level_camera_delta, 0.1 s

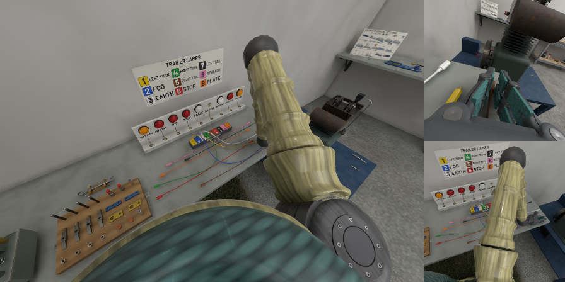R 496 714 671, 80 35 49, 53 0 -85, 11. Base. Head -26 49. Camera 744, 0 76 66, 100 0 0

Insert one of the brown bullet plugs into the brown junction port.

R500501500500500500489 B500500500 E501500
